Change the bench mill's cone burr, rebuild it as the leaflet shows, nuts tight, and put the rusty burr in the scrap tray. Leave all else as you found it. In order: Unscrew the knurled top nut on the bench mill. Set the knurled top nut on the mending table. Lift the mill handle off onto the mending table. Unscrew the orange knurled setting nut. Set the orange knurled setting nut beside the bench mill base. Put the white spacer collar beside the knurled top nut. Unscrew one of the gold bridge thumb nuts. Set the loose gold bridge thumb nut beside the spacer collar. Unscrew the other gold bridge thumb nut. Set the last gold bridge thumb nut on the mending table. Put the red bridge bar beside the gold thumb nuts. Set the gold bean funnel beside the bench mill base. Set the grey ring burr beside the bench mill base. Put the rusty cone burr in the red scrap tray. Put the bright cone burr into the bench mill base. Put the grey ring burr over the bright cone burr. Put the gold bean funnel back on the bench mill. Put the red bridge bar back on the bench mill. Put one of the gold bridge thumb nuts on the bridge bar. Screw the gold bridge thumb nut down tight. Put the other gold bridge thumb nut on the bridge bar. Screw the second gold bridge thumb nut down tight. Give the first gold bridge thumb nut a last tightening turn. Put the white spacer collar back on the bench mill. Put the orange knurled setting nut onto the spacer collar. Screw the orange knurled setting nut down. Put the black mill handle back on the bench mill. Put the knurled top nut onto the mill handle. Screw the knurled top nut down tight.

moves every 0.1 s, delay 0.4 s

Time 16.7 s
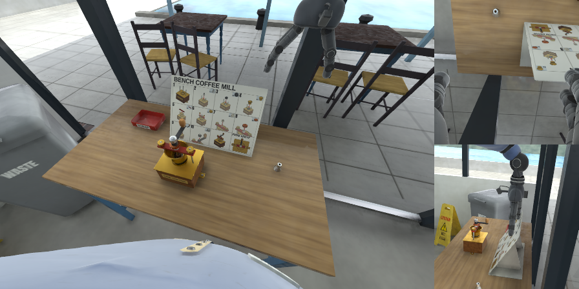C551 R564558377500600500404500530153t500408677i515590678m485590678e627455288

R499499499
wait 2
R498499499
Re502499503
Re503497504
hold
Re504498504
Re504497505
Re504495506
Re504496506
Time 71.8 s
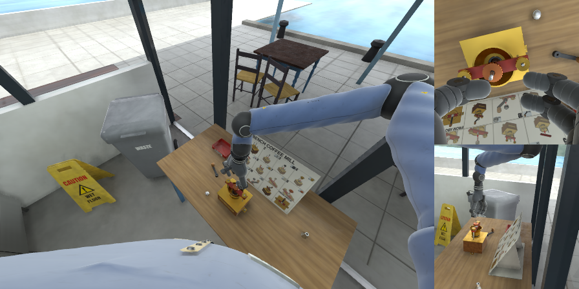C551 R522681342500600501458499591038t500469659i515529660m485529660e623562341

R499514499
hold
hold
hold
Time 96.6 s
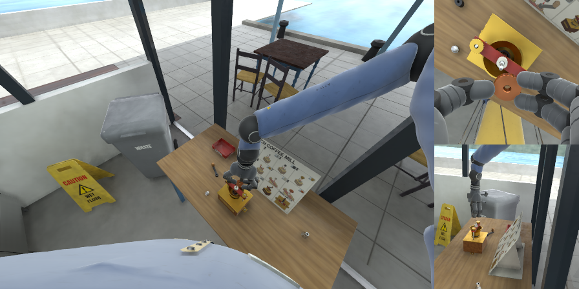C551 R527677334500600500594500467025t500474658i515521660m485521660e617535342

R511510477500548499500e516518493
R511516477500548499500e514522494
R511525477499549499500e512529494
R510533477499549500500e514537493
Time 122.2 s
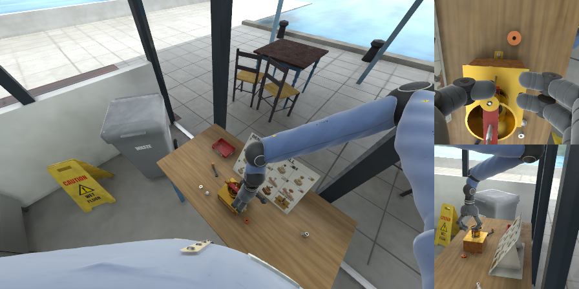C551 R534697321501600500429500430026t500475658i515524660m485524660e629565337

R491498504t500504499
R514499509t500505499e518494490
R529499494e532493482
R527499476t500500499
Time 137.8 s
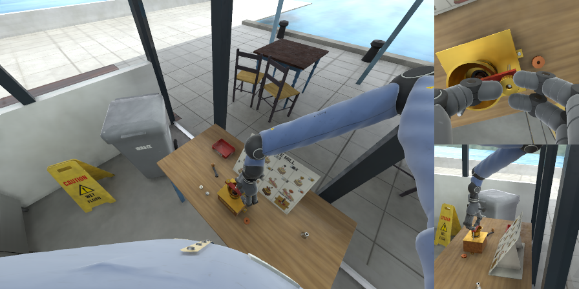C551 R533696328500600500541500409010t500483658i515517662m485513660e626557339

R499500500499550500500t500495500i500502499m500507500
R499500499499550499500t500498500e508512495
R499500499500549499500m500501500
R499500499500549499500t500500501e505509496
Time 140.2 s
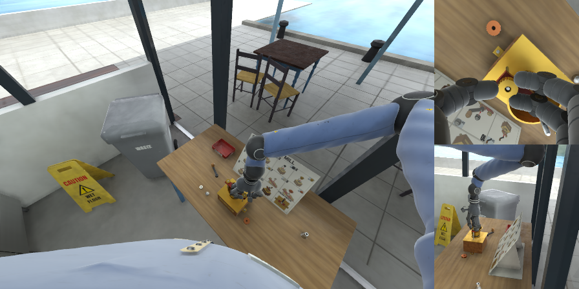C551 R535698328500600500401500514015t500478658i515518660m485514660e633570333

R498498500500451500500t500505498i500495498
R498498500501450500500t500505497i500494497m500495498e499490502
R499499500501449500500
R498499500501449500500t500506497i500492497m500495498e497489503
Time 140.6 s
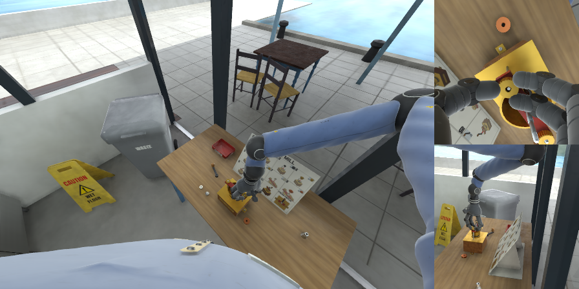C551 R535698328500600500403500476012t500481658i515517660m485514659e632568334

R498499500500449500500
R499498500500449500500
R498499500501450500500e496489503
R498499500501450500500
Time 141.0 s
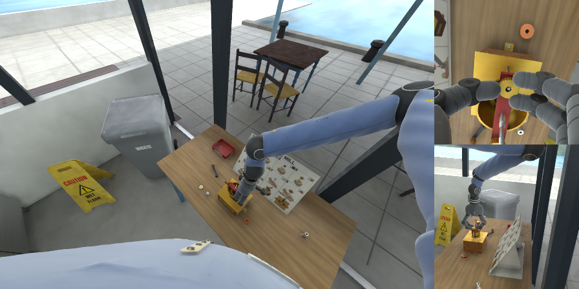C551 R534698328500600500443500417012t500481658i515517660m485514659e630564336

R499497500501459500500
R499495500500478500500
R499494500
hold
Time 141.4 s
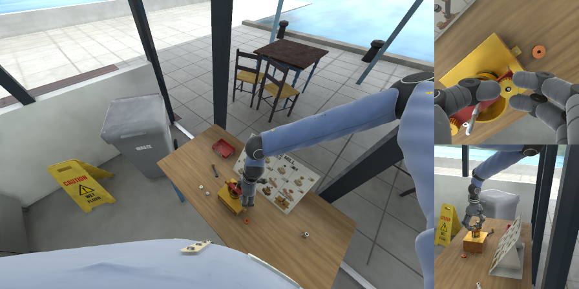C551 R534698328500600500513500401011t500481658i515516660m485514659e627560338

hold
hold
Rt500503499i500496498m500497499
Rt500501500i500499500m500499500
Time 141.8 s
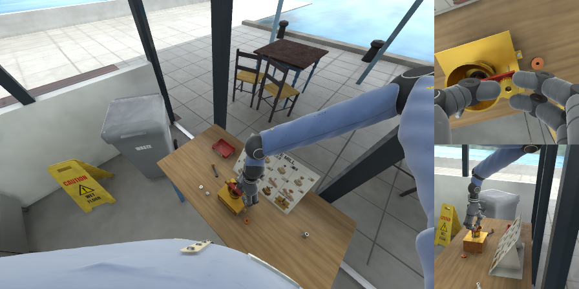C551 R534696328500600500541500409011t500481658i515516660m485514659e626557339

R499499500500502500500t500499500i500501500m500501500
R499499500500506500500t500497500i500502500m500503500
R500502500500522500500t500496499i500503499m500504499e505506496
R500504500500539500500t500494500i500507499m500508500
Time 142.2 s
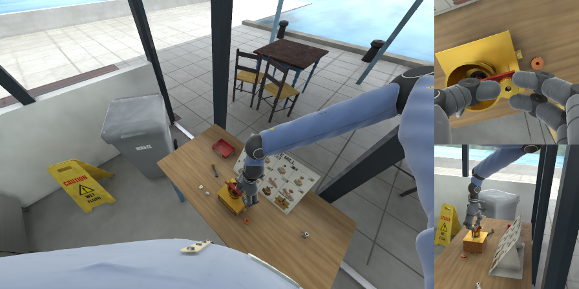C551 R534696328500600500541500409012t500481658i515516661m485514659e626557339

R499504499500548500500t500497500m500508500
R499501499499550500500i500503500m500507501e507512494
R500499499499550500500m500502500
R499499499500550500500
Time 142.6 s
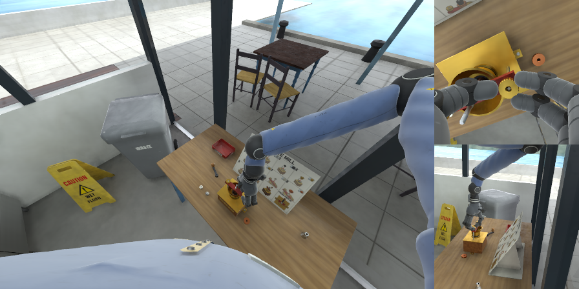C551 R534697329500600500521500402019t500477658i515519660m485518659e627557339

R501499494500540499500m500499500e508508495
R506499485500521499500
R504499485500506500500
R496499496500501500500
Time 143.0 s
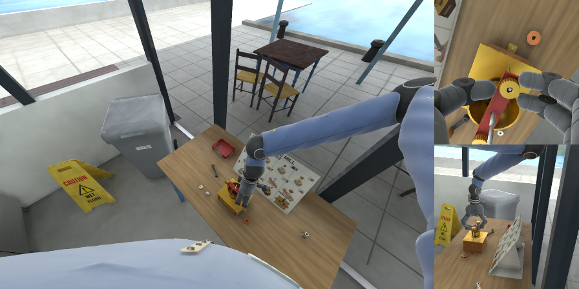C551 R534698329499600500451500413027t500475658i515524660m485525660e629563336

R486499508
R480499512
R478499508
R475499500
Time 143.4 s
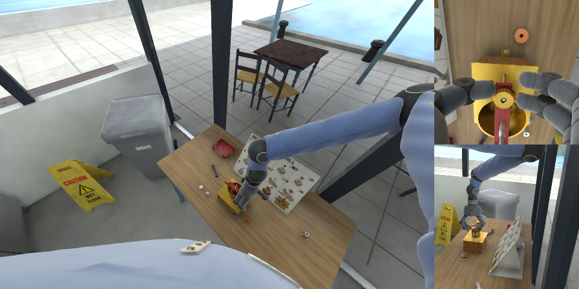C551 R536698324500600500428500430026t500475658i515524660m485524660e632565335

R485499498t500503499
R507499507t500503499e511494495
R525499506t500503500
R529499486t500501500
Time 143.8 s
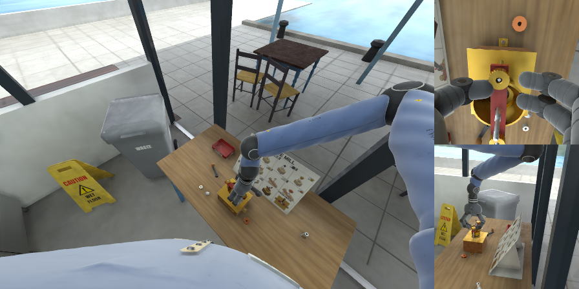C551 R529698328500600500428500430029t500472659i515524660m485524660e626566338

R518499477
R501498491t500499500
R486499507
R479499512
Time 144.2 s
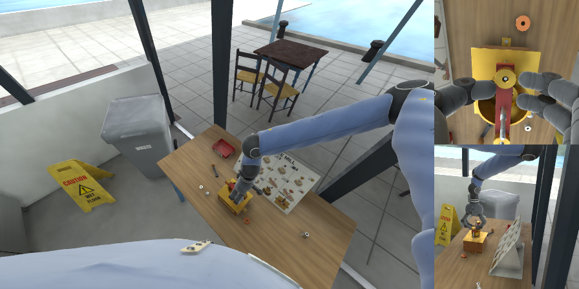C551 R533698329500600500428500430025t500476658i515524660m485524660e628565338

R477499508
R476499500
R486499498t500503499e491500506
R508499507t500503499e512495494
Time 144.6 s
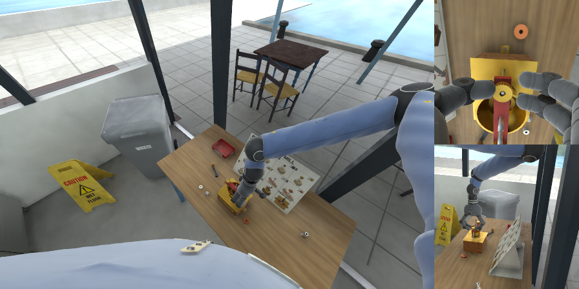C551 R533698327500600500428500430028t500473659i515524660m485524660e629566336

R525499506e529494484
R529499486t500501500e532497481
R518499477t500499500
R500498491t500499500
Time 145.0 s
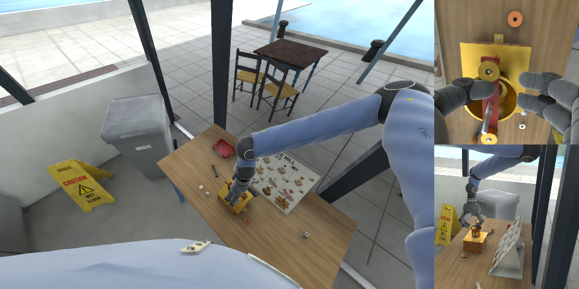C551 R527698328500600500428500430027t500474659i515524660m485524660e623567340

R486499507
R479499512
R477499508
R476499499
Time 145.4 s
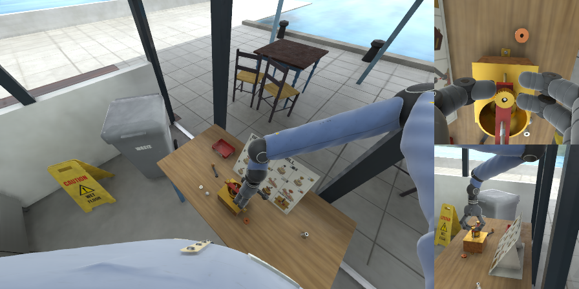C551 R536698325500600500428500430026t500475658i515524660m485524660e631565335

R486499498t500503499
R508499507t500503499
R522499510t500503499
R522499500t500501500e524495486
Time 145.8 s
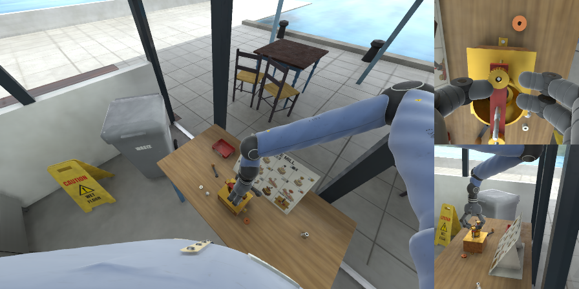C551 R529698328500600500428500430029t500473659i515524660m485524660e626566338

R513499492e514498491
R503498494t500499500e508498496
hold
hold
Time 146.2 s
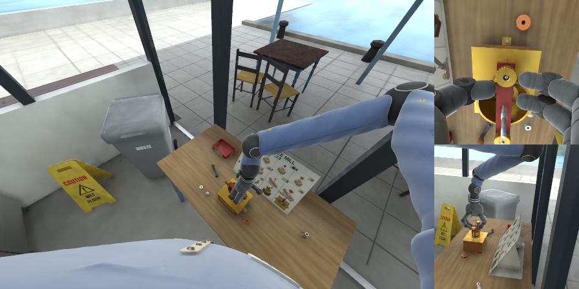C551 R533698330500600500428500430026t500476658i515524660m485524660e628566337

hold
hold
R500499499
R500499498
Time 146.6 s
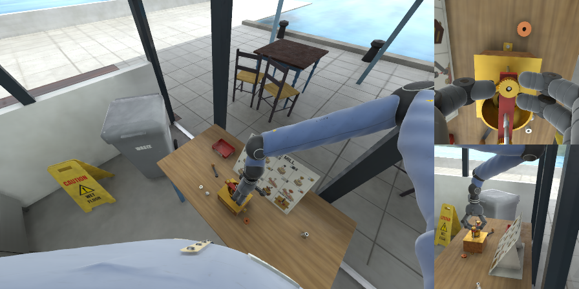C551 R534698329500600500428500430026t500475658i515524660m485524660e630565336

R500499499
hold
hold
hold
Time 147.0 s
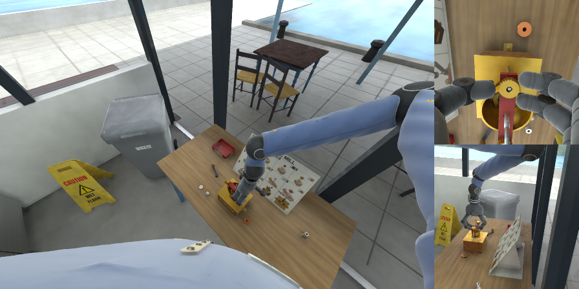C551 R535698328500600500428500430027t500475658i515524660m485524660e630565336

R499499499500517500500
R499499498500535500500
R499499498499543500500e507509494
R499499499499543500500
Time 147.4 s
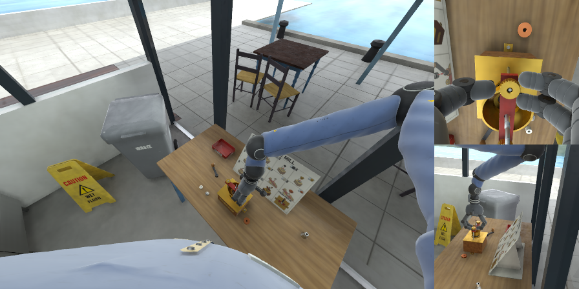C551 R535698328500600500428500430027t500475658i515524660m485524660e631565336

R499499499500543500500
R499499498500540499500e505508496
R499499499500525499500
R499499500500509500500
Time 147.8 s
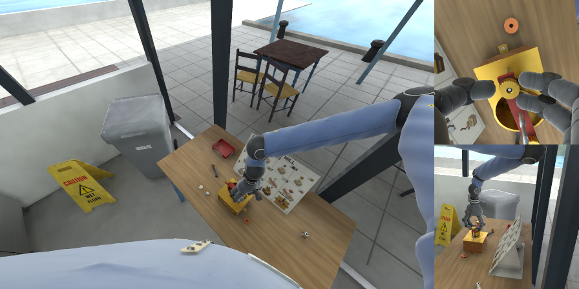C551 R535698328500600500404500471027t500475658i515524660m485524660e632568334

R499499499
R499499499500500500500
hold
Rt500504500i500495499m500496500
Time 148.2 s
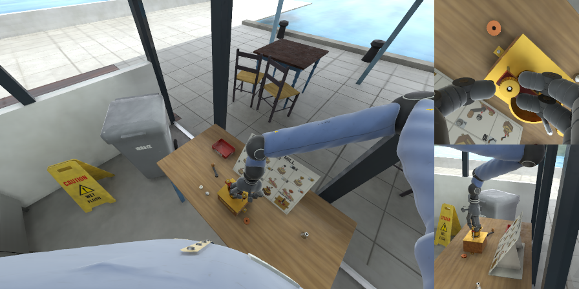C551 R535698328500600500401500517027t500475658i515524660m485524660e633570333

Rt500505500
R499499499500499500500i500495500m500495500
R499499499500498500500t500503500i500500501m500495500
Rt500503500i500501500m500495500
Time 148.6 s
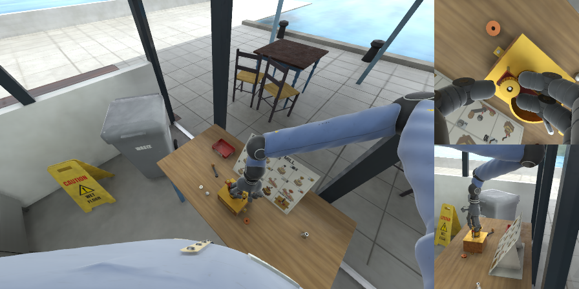C551 R535698328500600500401500517026t500475658i515524660m485524660e633570333

R499499499500499500500t500503500m500499500
R499499499500498500500t500499500i500497499
Rt500502498i500495498m500498498
R498499499500495499500t500504496i500493497m500495497
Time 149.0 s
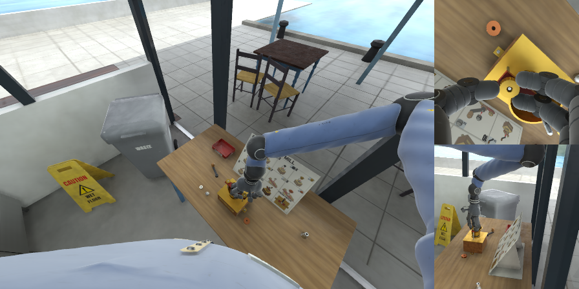C551 R535698328500600500401500515017t500480659i515520661m485518660e633570333

R499499500501480499500t500504497i500495498m500496498e499494502
R499499500501462500500t500503499
R499498500500452500500m500498500e501491501
R499498499500450500500t500503499i500494498m500497499e500489502
